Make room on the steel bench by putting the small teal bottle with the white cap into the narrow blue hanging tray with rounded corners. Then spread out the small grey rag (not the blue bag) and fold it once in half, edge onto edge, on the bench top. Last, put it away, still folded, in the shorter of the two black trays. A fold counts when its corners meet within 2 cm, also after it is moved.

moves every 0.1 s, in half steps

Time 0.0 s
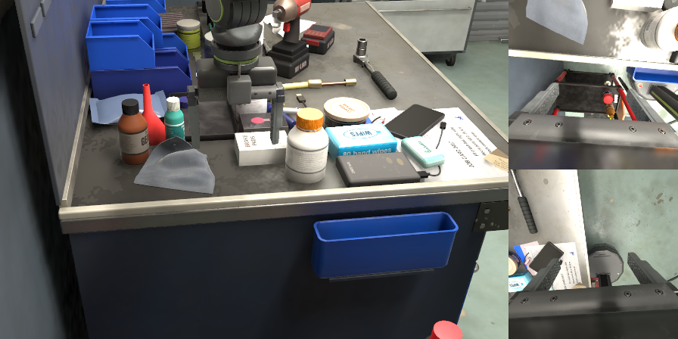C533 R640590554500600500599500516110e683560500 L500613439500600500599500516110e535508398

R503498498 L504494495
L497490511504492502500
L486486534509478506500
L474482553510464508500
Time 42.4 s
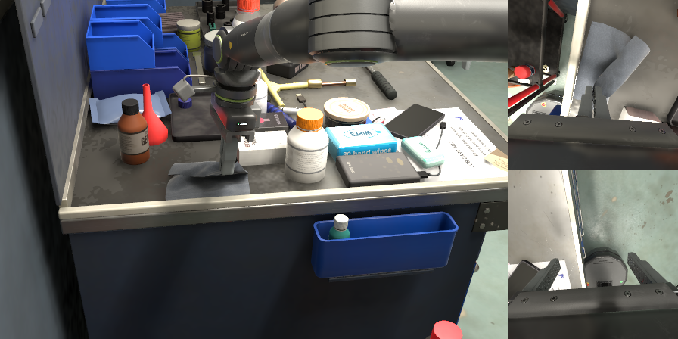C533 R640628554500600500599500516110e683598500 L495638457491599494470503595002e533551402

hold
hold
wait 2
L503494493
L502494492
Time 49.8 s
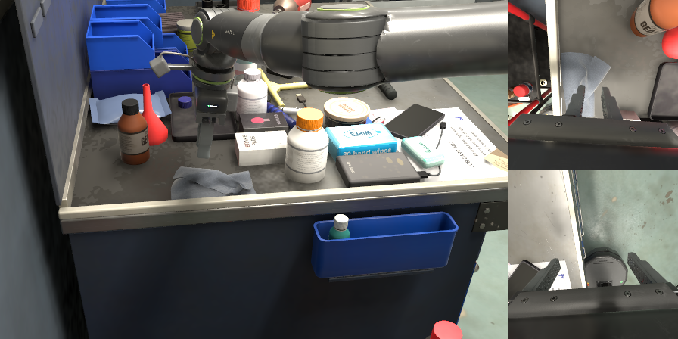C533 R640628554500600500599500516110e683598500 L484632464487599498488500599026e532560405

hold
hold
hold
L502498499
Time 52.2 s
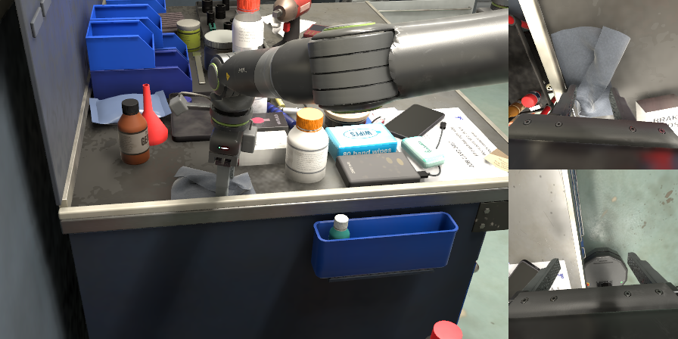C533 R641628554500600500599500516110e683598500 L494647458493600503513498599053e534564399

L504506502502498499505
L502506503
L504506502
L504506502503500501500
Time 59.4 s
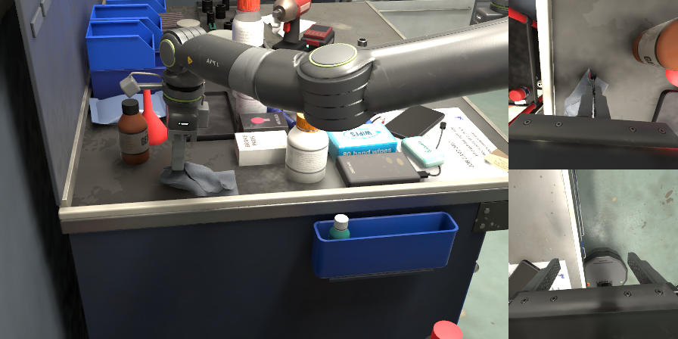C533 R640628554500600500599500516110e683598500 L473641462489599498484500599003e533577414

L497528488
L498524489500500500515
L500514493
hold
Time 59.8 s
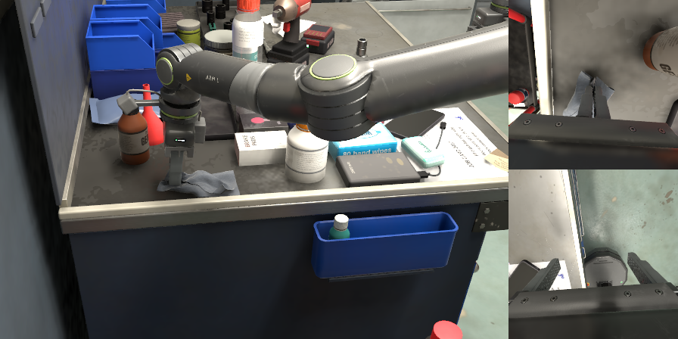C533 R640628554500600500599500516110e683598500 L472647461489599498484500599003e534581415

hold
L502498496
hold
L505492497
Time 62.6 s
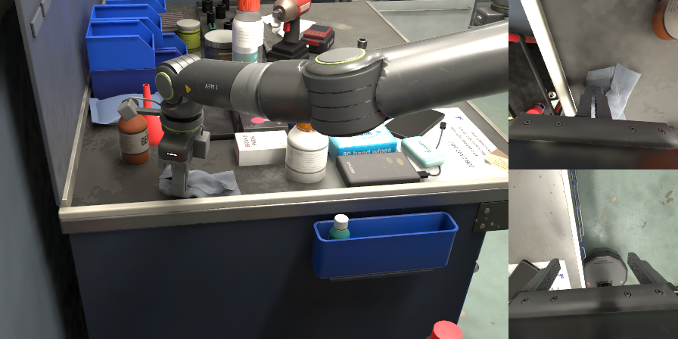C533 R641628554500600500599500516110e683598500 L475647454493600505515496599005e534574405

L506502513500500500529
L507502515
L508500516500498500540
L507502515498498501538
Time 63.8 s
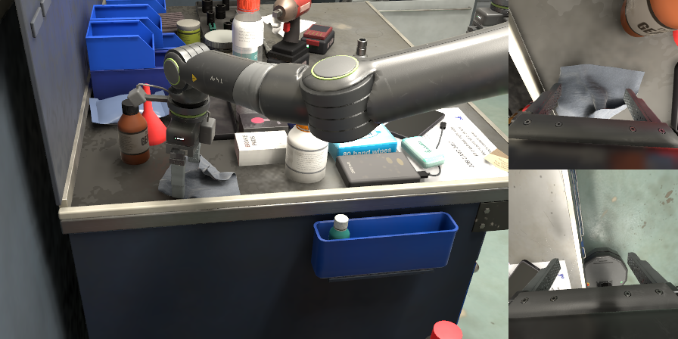C533 R640628554500600500599500516110e683598500 L477647465493600503515498599109e534581413

L506502510
L505502504502500499500
hold
hold
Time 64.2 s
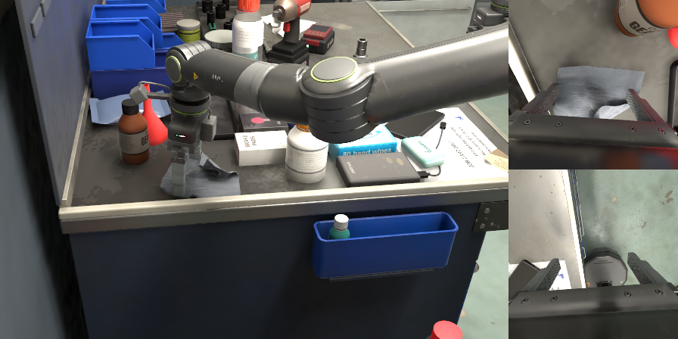C533 R640628554500600500599500516110e683598500 L477647466493600502515499599110e534582415

L504490500
L504468500
L510446496501492502490
L523434495500480504478
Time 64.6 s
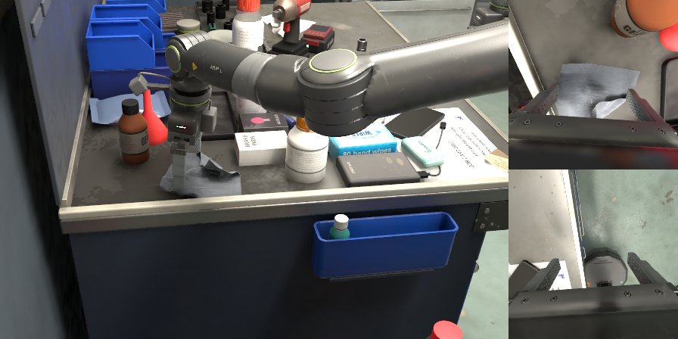C533 R640628554500600500599500516110e683598500 L477641466493600503512498599110e533577413

L536438494500470507460
L542448495498466508460
L535466495498472504460
L517486497498486501465
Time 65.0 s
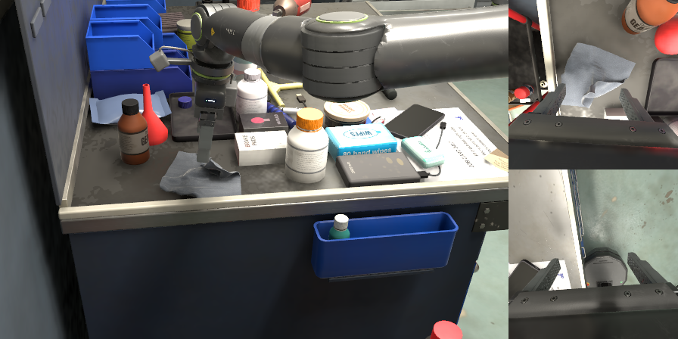C533 R641628554500600500599500516110e683598500 L485631466487599499490500599080e532563406

hold
hold
hold
hold
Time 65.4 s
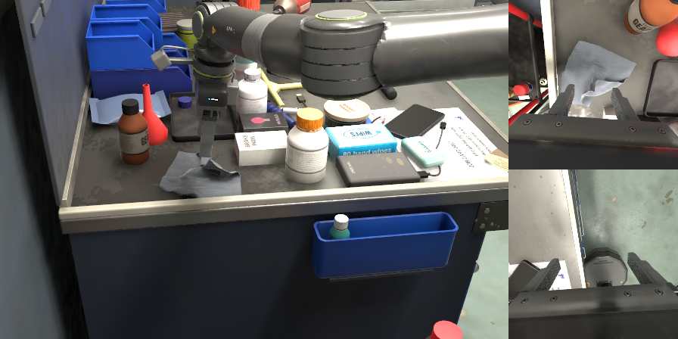C533 R640628554500600500599500516110e683598500 L485631466488599498488500599059e532563406

hold
hold
hold
L498508489503520498484
L493518481504540495465
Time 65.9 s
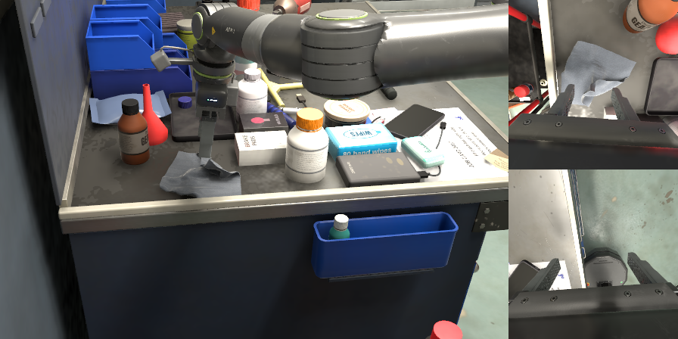C533 R640628554500600500599500516110e683598500 L485632466488599500495499600059e532562406

L491524475502550496500
L493526476502552496460
L493528476504552495460
L494530478504550495460
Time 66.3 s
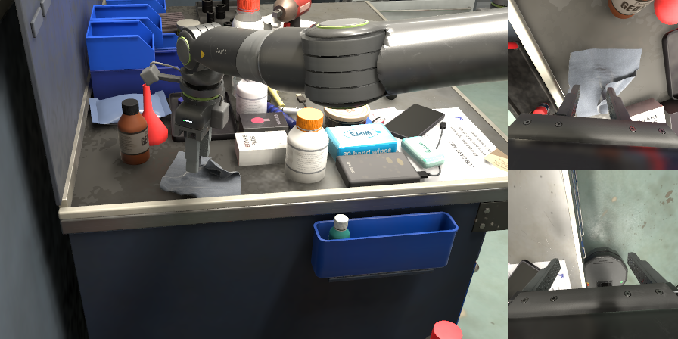C533 R640628554500600500599500516110e683598500 L482637462493600505528497596042e533565404

L498532485501532497472
L502532492500514500500
L503530498
L502526496
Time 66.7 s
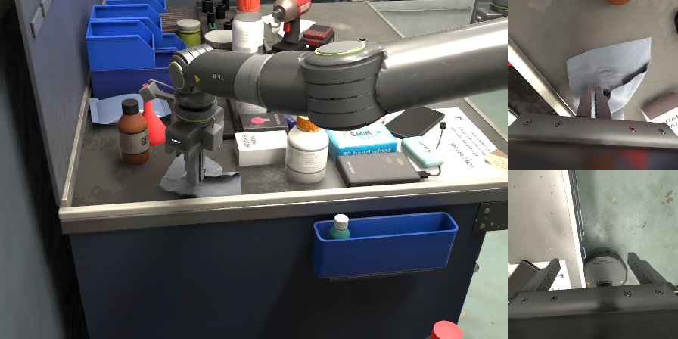C533 R640628554500600500599500516110e683598500 L481646459496600507547495588005e534572404

L503514498
L503502498500500500515
L505502504500498500500
L506502510500496500529
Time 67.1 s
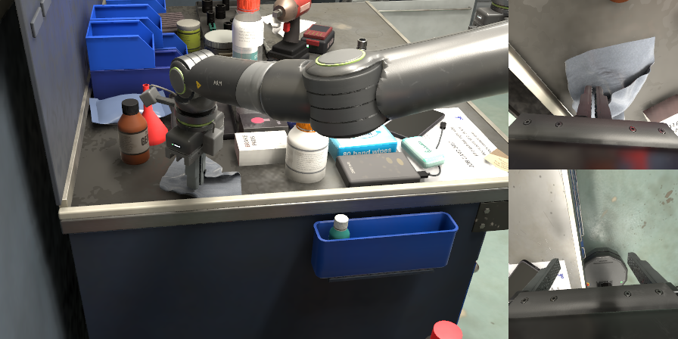C533 R641628554500600500599500516110e683598500 L481647460496600507547496588007e534575405

L506502513
L504502514500498500528
L504502514500496500500
L505504511500496500517
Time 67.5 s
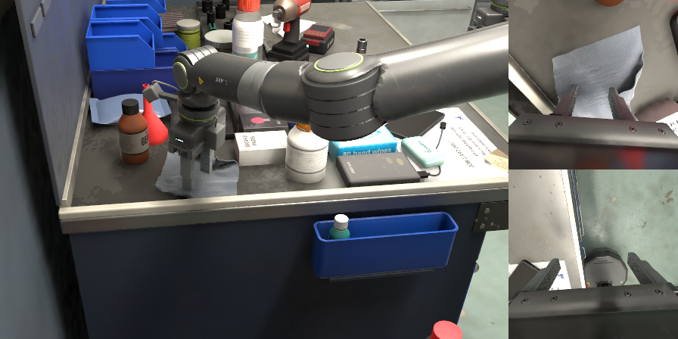C533 R641628554500600500599500516110e683598500 L482647464495600506545497589050e534577408

L506502513
L506502513500498500516
L505502516503496501500
L506502513503496501516
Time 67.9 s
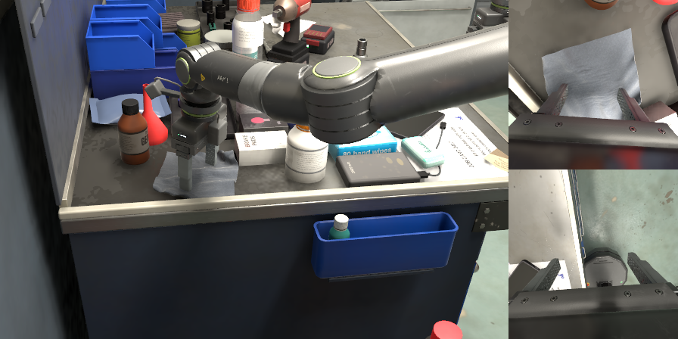C533 R640628554500600500599500516110e683598500 L482647466495600505544498590079e534579410

L507502515
L507502515502496499517
L505502516
L504502514500498500500
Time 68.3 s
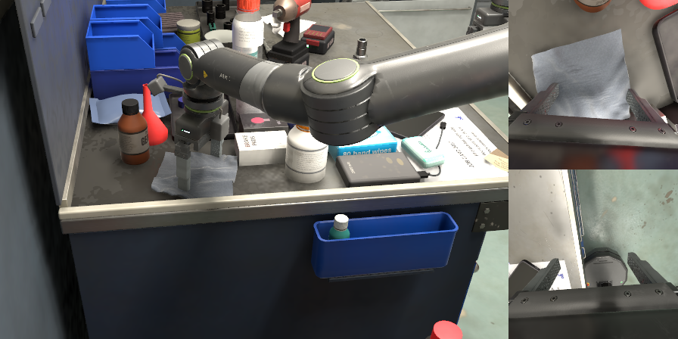C533 R640628554500600500599500516110e683598500 L483647470494600505541498591110e535582413

L505502509
hold
hold
L503498498
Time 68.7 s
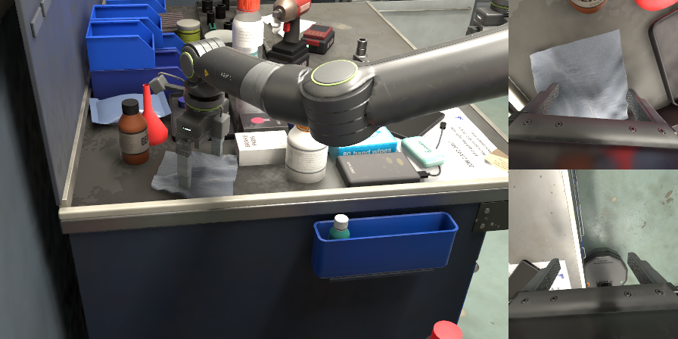C533 R640628554500600500599500516110e683598500 L483647472494600504541499591110e535582414

L503480498
L503458498503496501490
L506444494501482502490
L507444489501468502467
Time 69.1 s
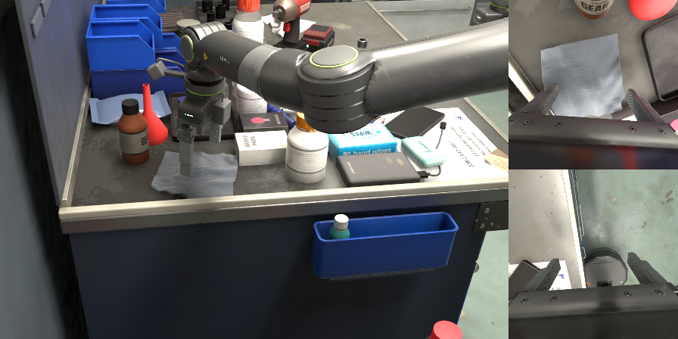C533 R640628554500600500599500516110e683598500 L483640472493600504536498593110e533577412

L508454483500456504500
L507466481499448506460
L508472483499448506460
L508476483500454504500
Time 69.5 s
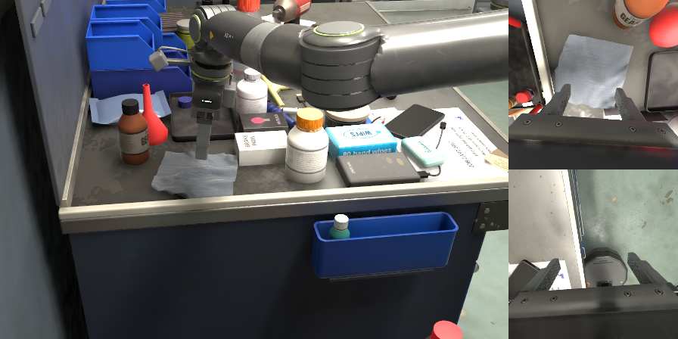C533 R640628554500600500599500516110e683598500 L484632468488599500495499600064e532567408

L507486489499474503500
L506494494500492500500
hold
L502496496
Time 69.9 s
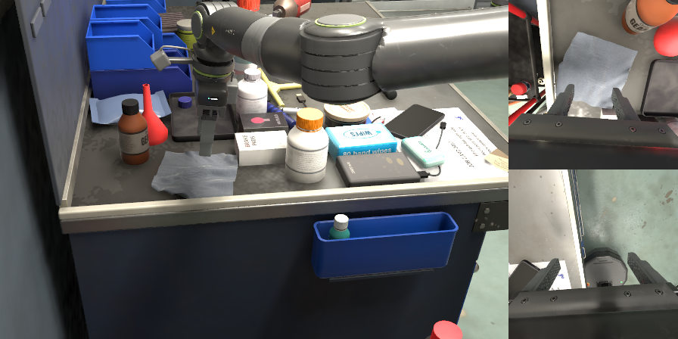C533 R640628554500600500599500516110e683598500 L485631467488599499488499599060e532565407

L500496496500504500495
L489502493501524502500
L478508490503546505500
L468512487504560507495
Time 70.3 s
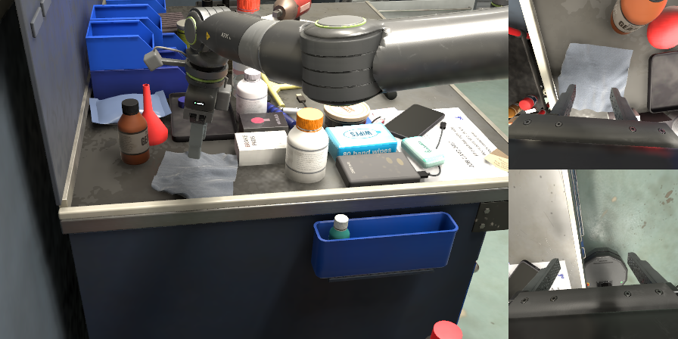C533 R640628554500600500599500516110e683598500 L480632466486599504512498599050e532565407

L464512487504568507500
L464514487501570506495
L464514487502570508500
L464514487504570507495
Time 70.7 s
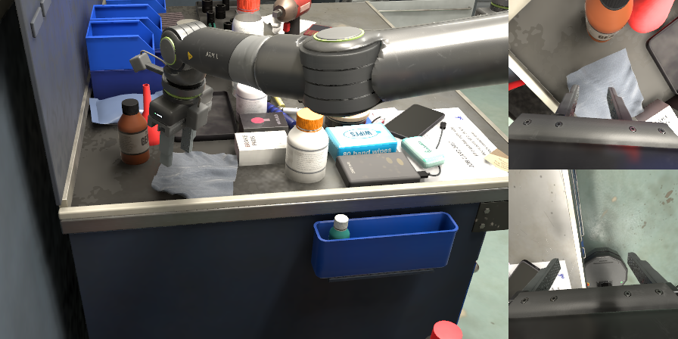C533 R640628554500600500599500516110e683598500 L471636464486598513561498579040e533568407

L465514489504572507500
L465514489502572508495
L467516488502568508500
L477524489501550506495
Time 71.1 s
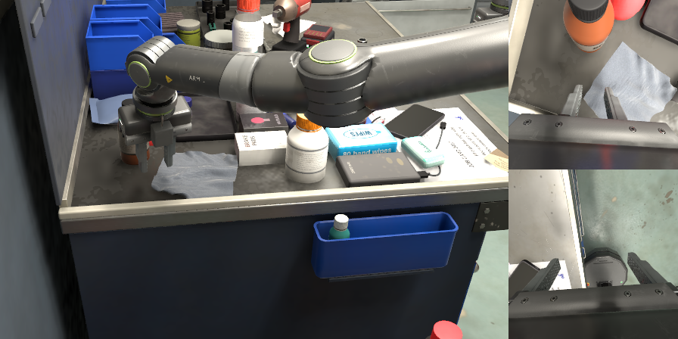C533 R640628554500600500599500516110e683598500 L463640462491597522592499539030e533576415

L489532493500528504500
L497532495499512503495
L500528496
L502514496500500500497
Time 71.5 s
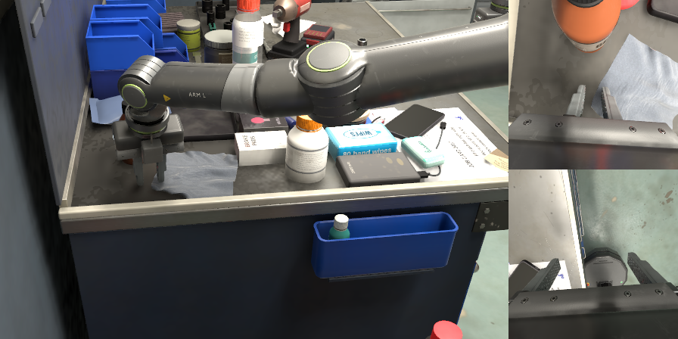C533 R640628554500600500599500516110e683598500 L461647462492597523595500531025e534580425

hold
L507504496498500501495
hold
L507504496500500500497
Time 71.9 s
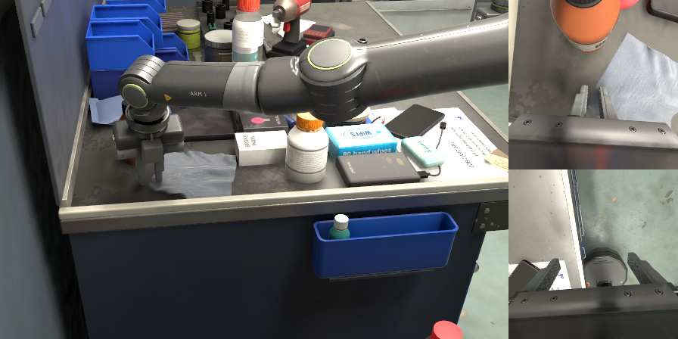C533 R641628554500600500599500516110e683598500 L461647462493597523595500531014e534580427

L507504496500500500495
L505504497500500500495
hold
L507504496498498501497
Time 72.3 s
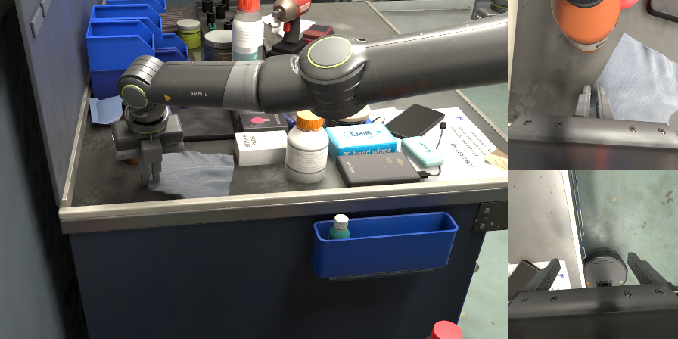C533 R640628554500600500599500516110e683598500 L461647462493597523595500531003e534580428

L507504496
L506504494501500502506
hold
hold
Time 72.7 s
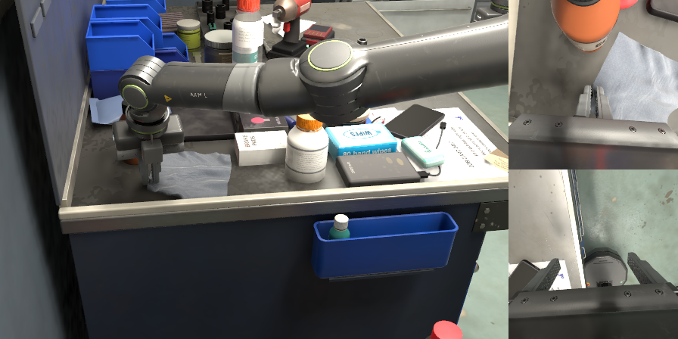C533 R640628554500600500599500516110e683598500 L461647462492597523595500530007e534580426

L505504497499500498497
hold
hold
L508504498501498502505
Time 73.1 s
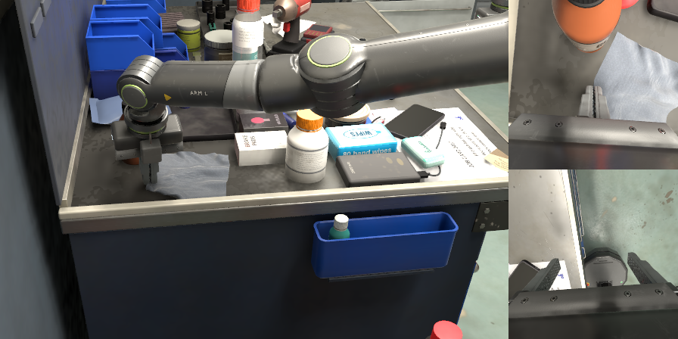C533 R641628554500600500599500516110e683598500 L461647462493597523595500531002e534580429

L508504498501498502497
hold
L507500496498500501500
L511484498497500502505
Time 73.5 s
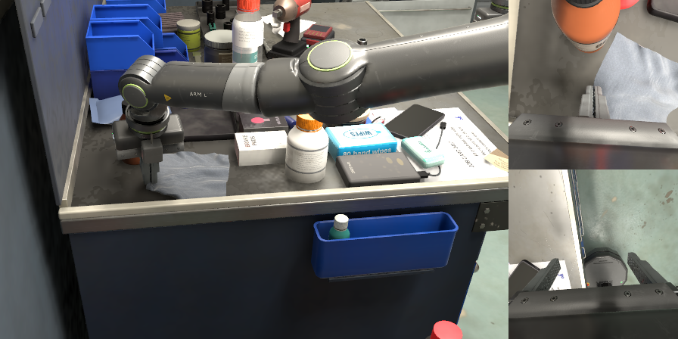C533 R640628554500600500599500516110e683598500 L461647462492597523595501531001e534580426

L514464501494498506505
L516450499494496509500
L516452499494498506500
L512468500
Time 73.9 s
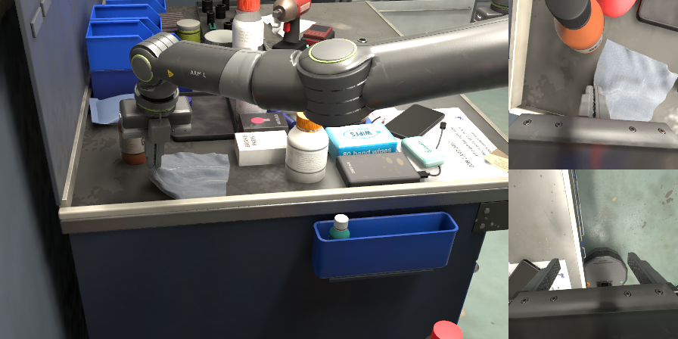C533 R640628554500600500599500516110e683598500 L463638462487598518595507532002e533575415

hold
hold
hold
hold
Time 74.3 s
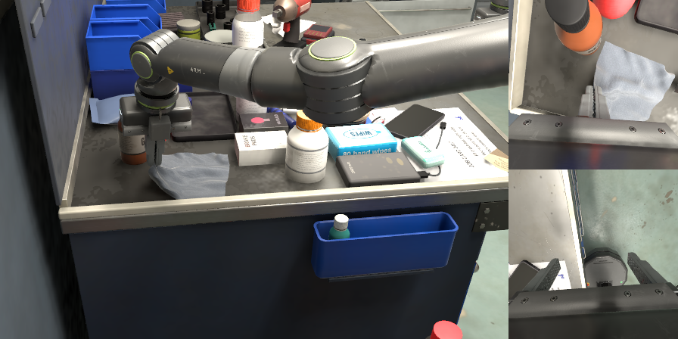C533 R640628554500600500599500516110e683598500 L463638463488598518595506532002e533575415

L507496496499500503500
hold
hold
hold
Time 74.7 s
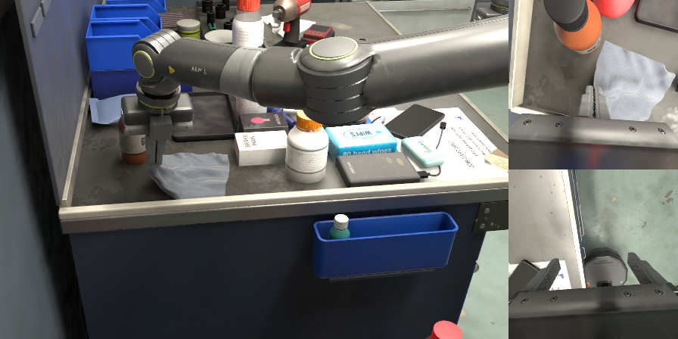C533 R640628554500600500599500516110e683598500 L463638463487598517595507532002e533575414

L508484486498490501500
L511472477497480502500
L515466472496478500500
L515470474496480500500
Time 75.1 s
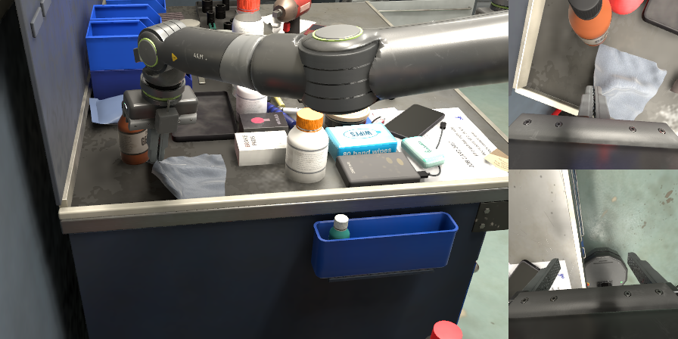C533 R640628554500600500599500516110e683598500 L465632458484598512589509544002e532568409

L508480483497488502500
L505492492
L505498497
hold
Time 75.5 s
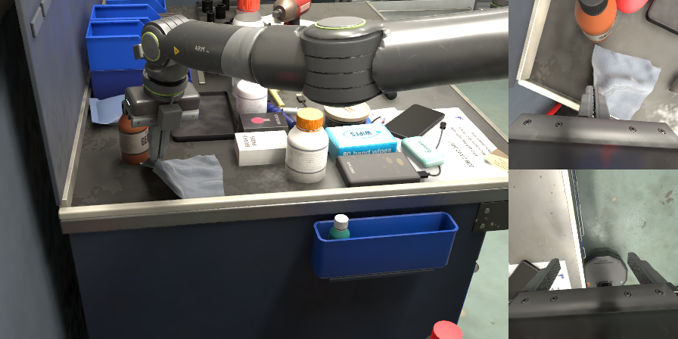C533 R640628554500600500599500516110e683598500 L465631458483598511588510547002e532565407

hold
L505500474496488500500
L504506453493478500500
L504510446493474500500
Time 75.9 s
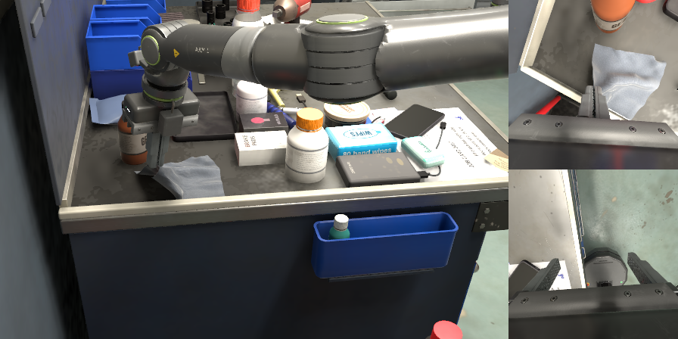C533 R640628554500600500599500516110e683598500 L465633451482598505582512556002e533564405

L505512447493474500500
L507514451496478500500
L507516454500482500500
L505518459503486501500
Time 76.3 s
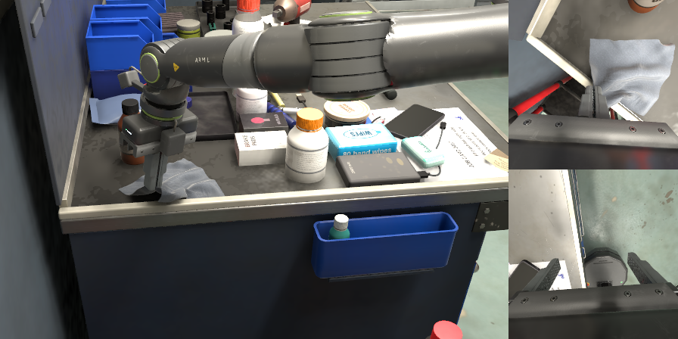C533 R640628554500600500599500516110e683598500 L465637441482598500572513568002e533561401

L507522465506488501500
L507526477504494500500
L505526490503498498500
L505514497
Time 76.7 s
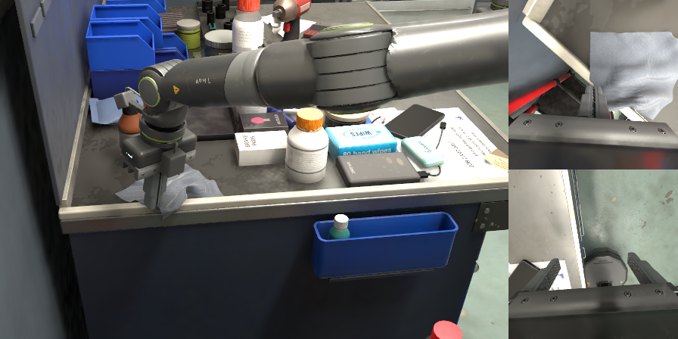C533 R640628554500600500599500516110e683598500 L466643438483599502569510571002e534564399

hold
hold
hold
L504498483
L502498473500500500514
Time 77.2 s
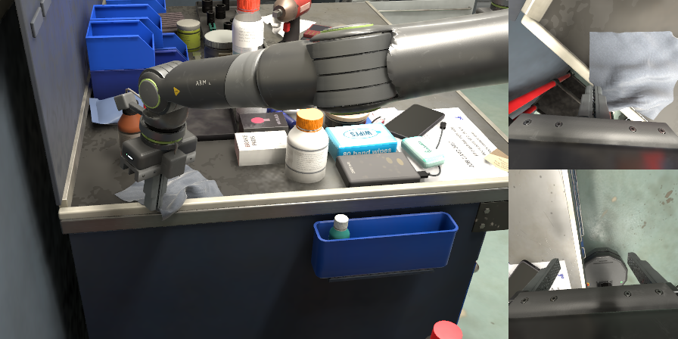C533 R640628554500600500599500516110e683598500 L466643437483598502569510571002e534563398

L502498477
hold
hold
hold
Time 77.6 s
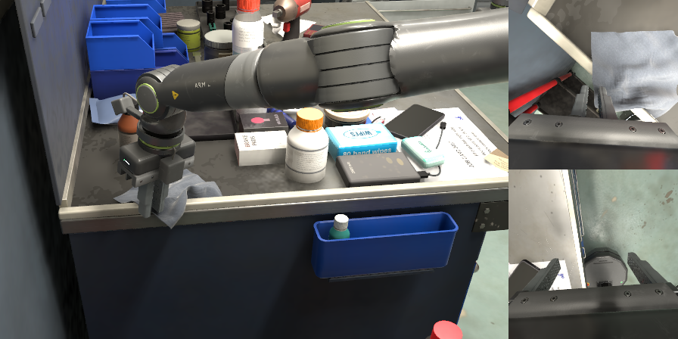C533 R640628554500600500599500516110e683598500 L465643434483599502569510571016e534562397

hold
L503494498
L504482500499494503500
L507468500498488504500
